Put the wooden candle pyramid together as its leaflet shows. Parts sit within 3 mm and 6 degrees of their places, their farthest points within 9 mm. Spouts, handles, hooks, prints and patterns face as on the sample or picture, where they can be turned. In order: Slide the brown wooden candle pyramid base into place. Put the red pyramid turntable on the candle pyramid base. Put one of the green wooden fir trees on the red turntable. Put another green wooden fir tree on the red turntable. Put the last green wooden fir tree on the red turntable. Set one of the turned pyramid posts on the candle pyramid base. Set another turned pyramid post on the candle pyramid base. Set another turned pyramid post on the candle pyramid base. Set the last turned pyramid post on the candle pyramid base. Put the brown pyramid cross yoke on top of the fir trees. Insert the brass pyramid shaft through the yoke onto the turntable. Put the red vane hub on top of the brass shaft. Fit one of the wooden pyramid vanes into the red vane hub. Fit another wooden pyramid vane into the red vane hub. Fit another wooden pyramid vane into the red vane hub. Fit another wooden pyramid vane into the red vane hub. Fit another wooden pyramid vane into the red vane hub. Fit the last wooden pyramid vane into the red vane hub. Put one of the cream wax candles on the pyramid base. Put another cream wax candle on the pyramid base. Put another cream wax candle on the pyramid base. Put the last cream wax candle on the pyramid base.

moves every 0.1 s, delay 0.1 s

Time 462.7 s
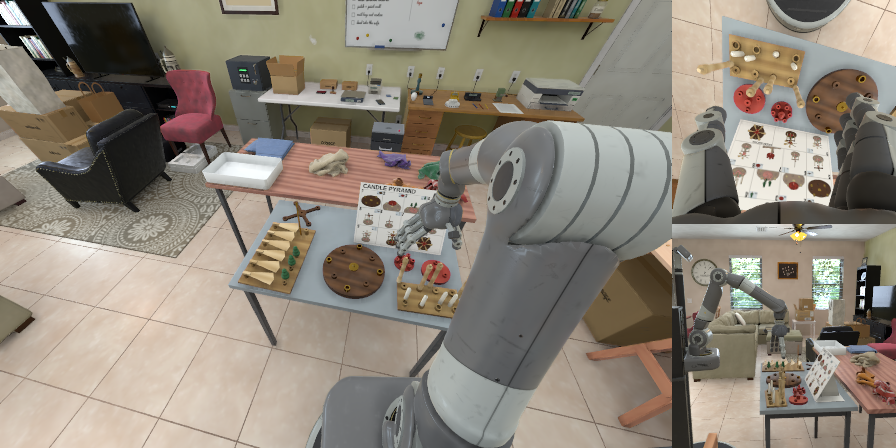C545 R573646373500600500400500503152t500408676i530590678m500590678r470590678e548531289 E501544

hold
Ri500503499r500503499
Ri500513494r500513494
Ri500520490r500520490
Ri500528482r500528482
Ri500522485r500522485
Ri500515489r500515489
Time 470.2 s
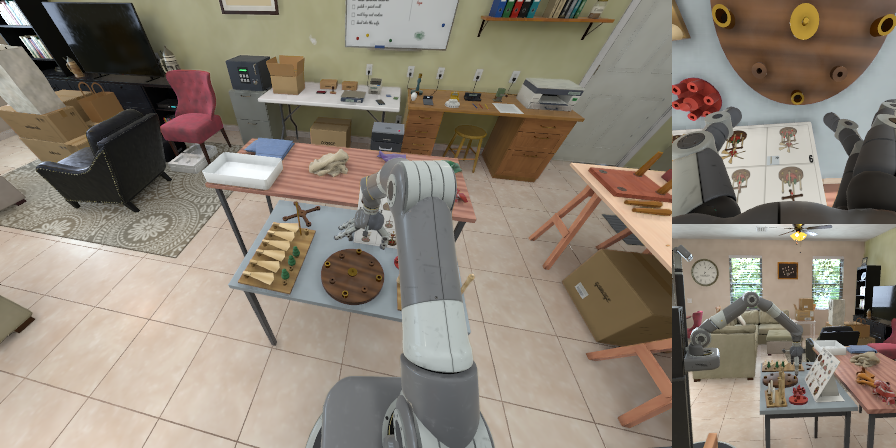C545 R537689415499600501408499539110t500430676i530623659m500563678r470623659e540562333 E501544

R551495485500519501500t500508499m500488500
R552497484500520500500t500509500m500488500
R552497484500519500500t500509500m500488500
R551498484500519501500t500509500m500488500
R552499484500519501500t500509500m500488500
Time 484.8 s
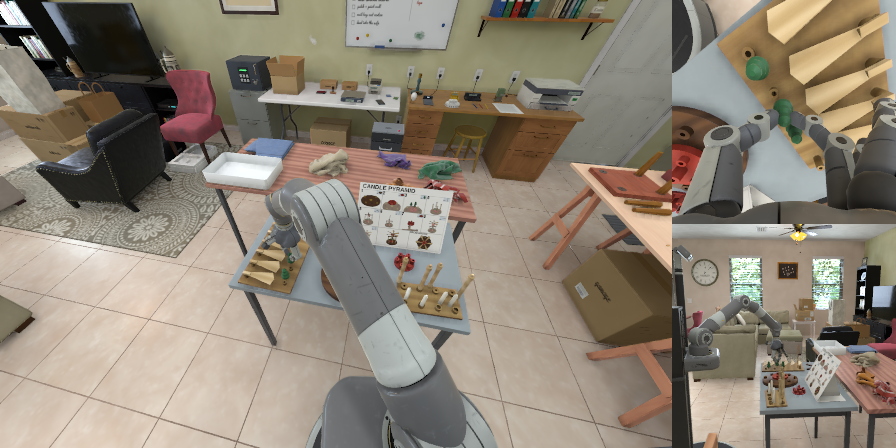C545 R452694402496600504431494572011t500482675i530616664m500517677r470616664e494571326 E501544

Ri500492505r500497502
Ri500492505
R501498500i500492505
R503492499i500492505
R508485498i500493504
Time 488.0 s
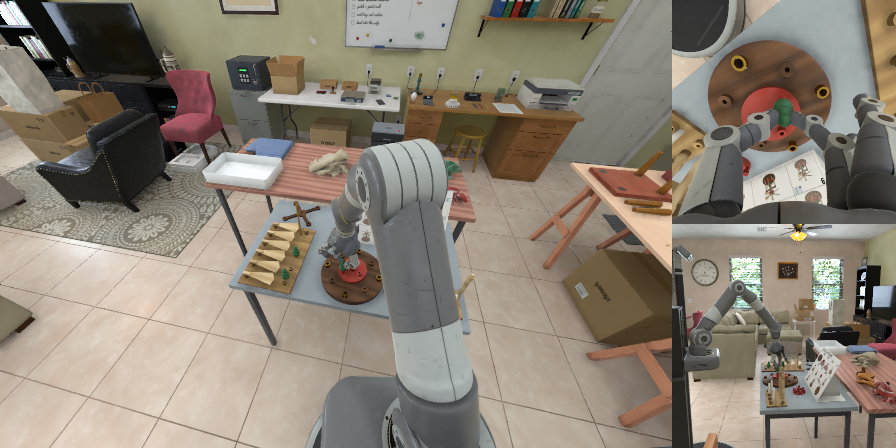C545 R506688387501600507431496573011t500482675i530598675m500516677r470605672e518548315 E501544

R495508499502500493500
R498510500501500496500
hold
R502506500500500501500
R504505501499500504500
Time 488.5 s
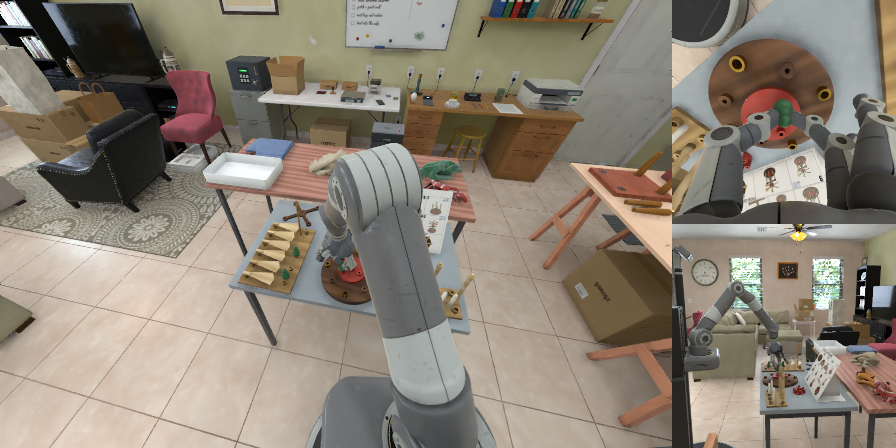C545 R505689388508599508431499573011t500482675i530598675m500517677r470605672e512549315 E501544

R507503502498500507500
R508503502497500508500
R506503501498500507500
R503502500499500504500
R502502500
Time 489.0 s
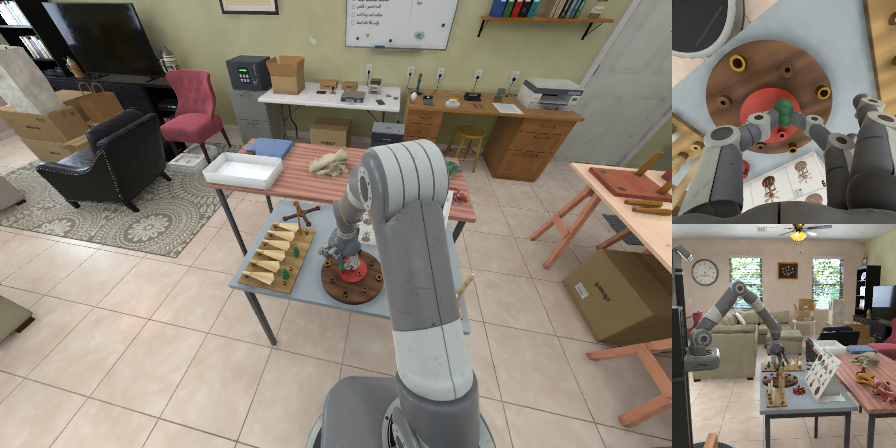C545 R507689388496600506431493572011t500482675i530598675m500517677r470605672e522548317 E501544

hold
hold
R498503499501501496500
R496504499503500493500
R494504498504500491500
R495507498503500491500
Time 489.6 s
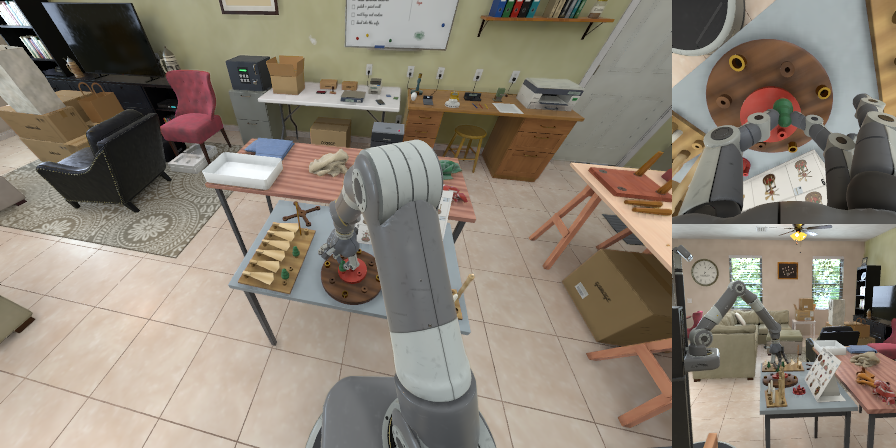C545 R506689388503600508431496572011t500482675i530598675m500517677r470605672e515548315 E501544

R497510499502500494500
R500513500501500497500
R502510500
R502505500499500501500
R504502501498500504500
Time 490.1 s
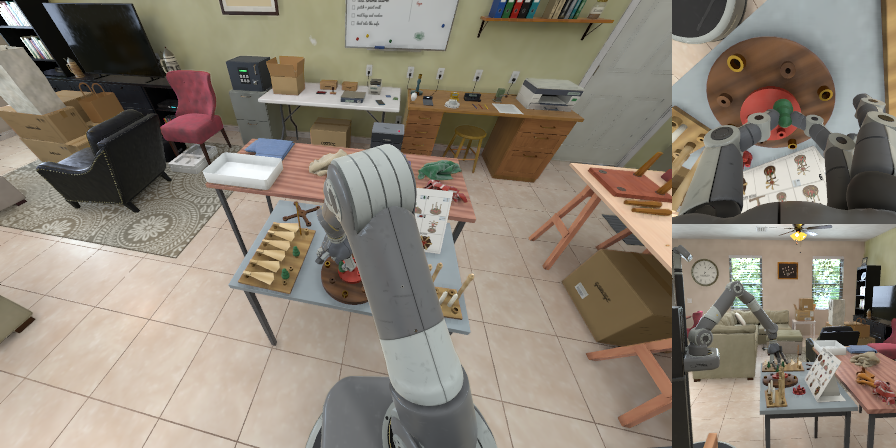C545 R505690387510599511431499572011t500483675i530598675m500517677r470605672e511549314 E501544

R506500502498500507500
R507499502498500508500
R507499502498500507500
R504500501499500505500
hold
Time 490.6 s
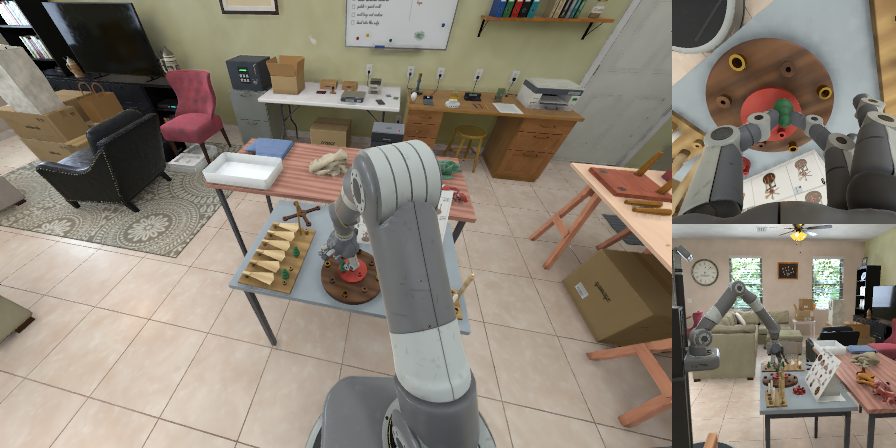C545 R507689388499600507431494572011t500482675i530598675m500517677r470605672e521548316 E501544

hold
hold
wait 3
Rt500512495m500480492r500501499
Rt500499500m500499500r500501500
Rt500498500m500501500r500501500
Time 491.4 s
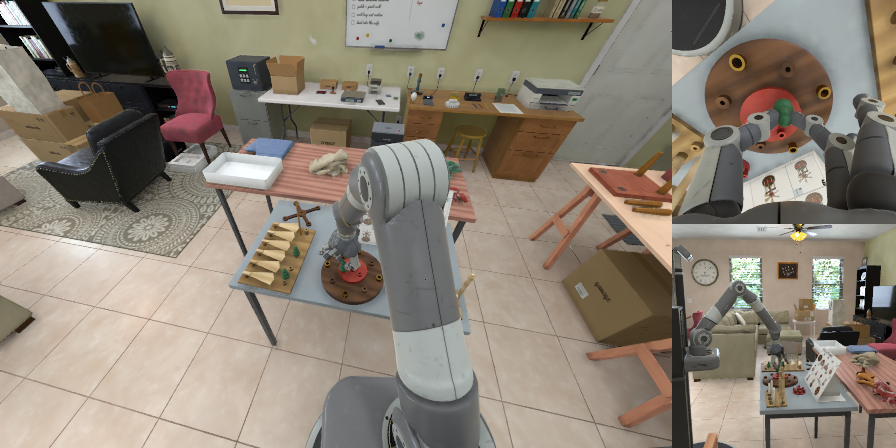C545 R507689388498600507431493572013t500482675i530598675m500517678r470604673e521548317 E501544

Rm500501500
hold
R501500500t500498500i500502499m500501500r500501499
Rr500502499
Rt500497500m500501499
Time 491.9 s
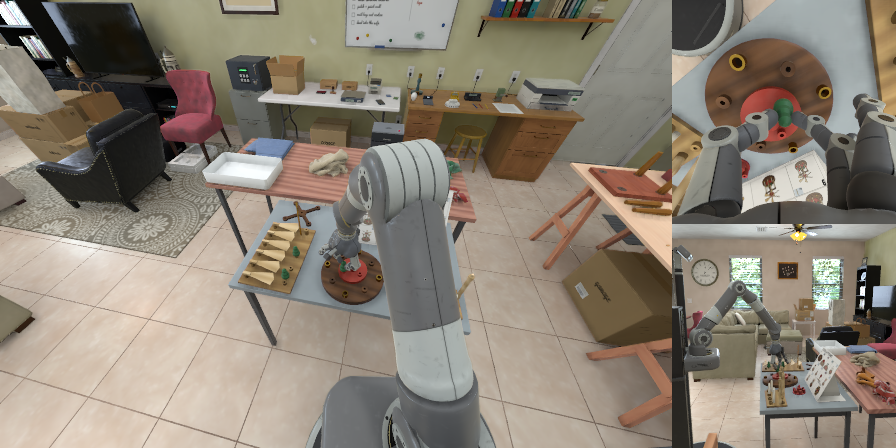C545 R507689388498600507431493572017t500479675i530599675m500520678r470604673e521548316 E501544

R500496500t500498500
R500489500t500499500
R499483500t500497500i500509494m500503500r500507495
R499480500t500497501i500515490m500504501r500510493
R492478504t500496501i500516490r500509493
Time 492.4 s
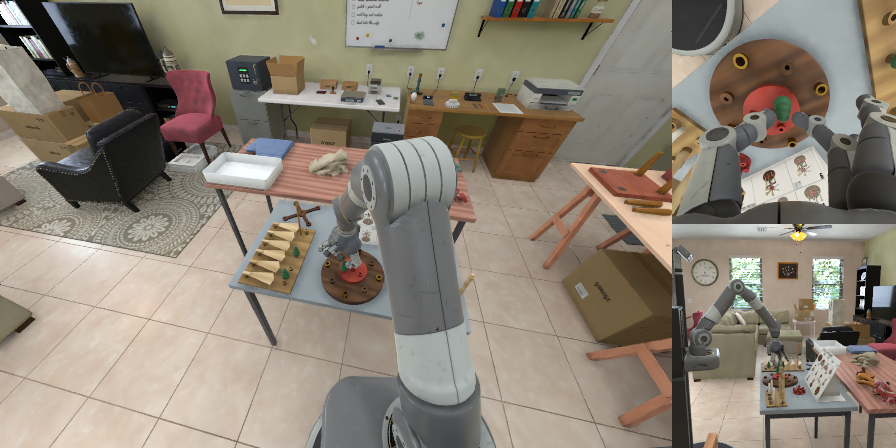C545 R507684388498600508431493572022t500476675i530604672m500522677r470609669e522546314 E501544

R481479510i500514490r500509493
R469483516499500500500i500511491r500509492
R459490521i500508494r500510491
R455497523499500500500r500508493
R454501523r500503497
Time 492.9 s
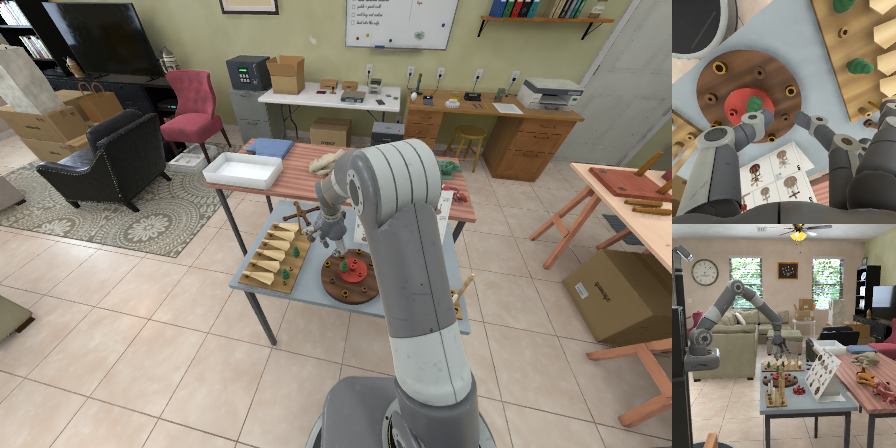C545 R492675396498600506432494573027t500474676i530623658m500524678r470619662e517547314 E501544

R454503523499500501500i500501499r500503497
R454504523r500505496
R456508523r500503497
R456511522500499501500
R462516519r500505496
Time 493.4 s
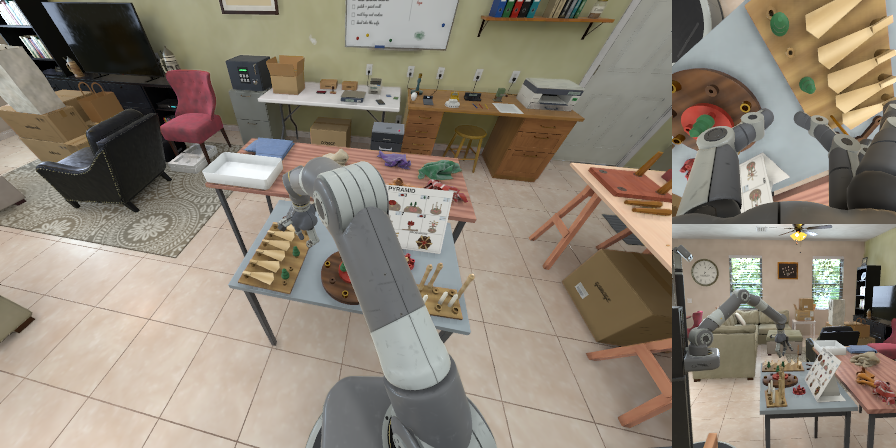C545 R464678410497600504431495573027t500474676i530625657m500524678r470619662e502565326 E501544

R472522515r500505496
R483523509500500501500r500508493
R493519503r500504496
R500512501
hold
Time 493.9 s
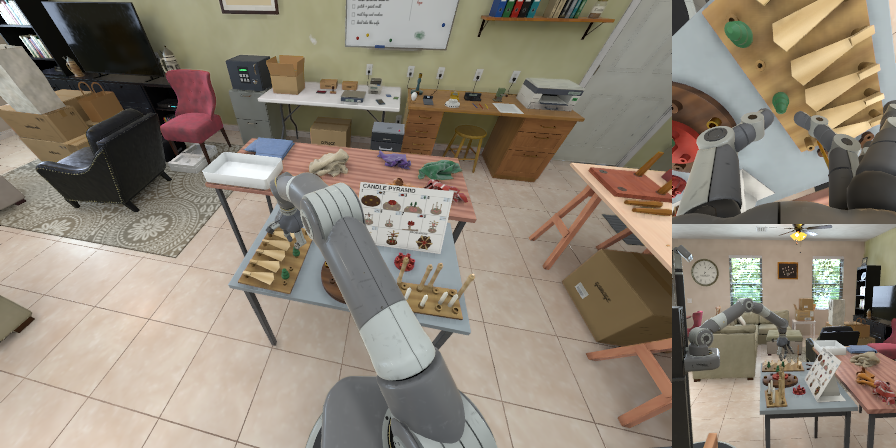C545 R455688414497600503431495572027t500474676i530625657m500524678r470624657e497576331 E501544

hold
R500500500
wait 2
R501505500
R501510500
R500514500
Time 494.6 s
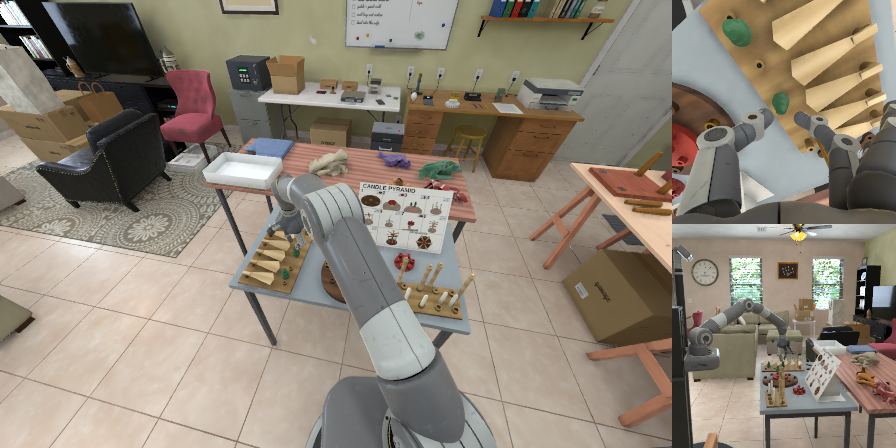C545 R456690414496600504431495572027t500474676i530625657m500524678r470625657e497577332 E501544

R500514500t500505500m500496500
R500512500
R500509500t500505500m500496500
R500505499t500505500m500496500
Rt500505500m500496500
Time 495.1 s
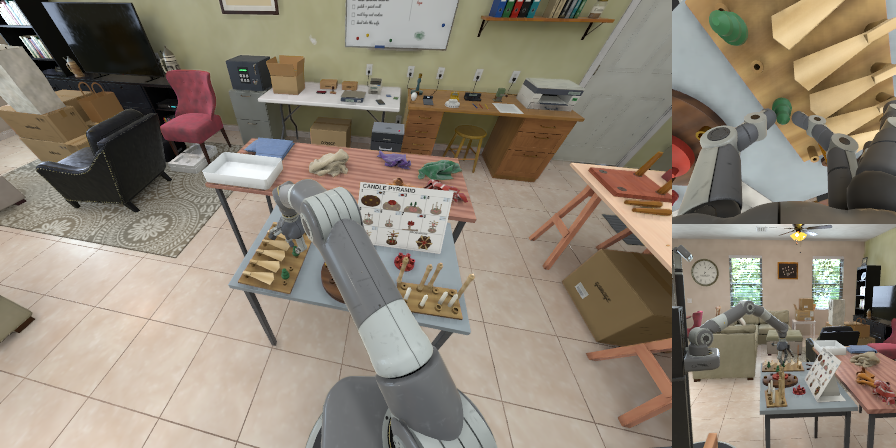C545 R456697414496600504431495572020t500478676i530625657m500521678r470625657e497581334 E501544

Rt500501500m500496500
Rt500505498i500499501m500493497r500499501
R500496501t500514494i500495505m500479491r500494505
R500492500t500523489i500493506m500468483r500493506
R500490500t500525488i500493506m500465481r500492506
